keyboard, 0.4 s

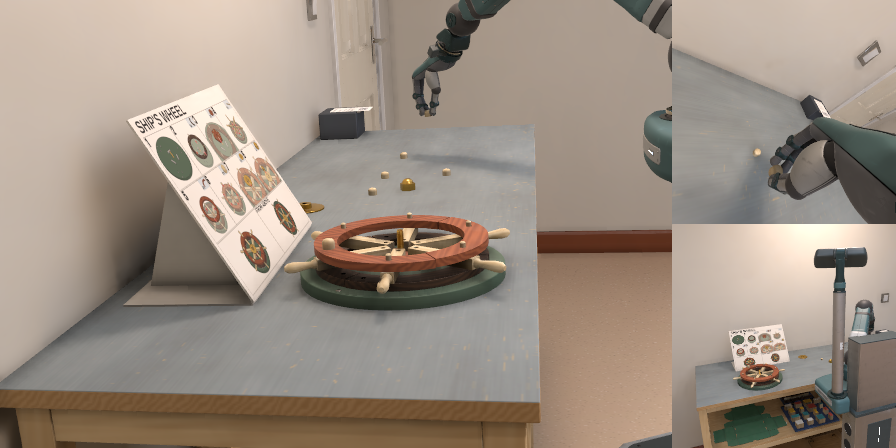R 197 295 2144, 0 100 0, -58 -1 82, 9, tips 14 33 124, 25 56 126, 6 58 125. Base. Camera 417, -2 25 97, 100 7 0

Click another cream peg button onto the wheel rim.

> a15 r1 s93 q6 x9
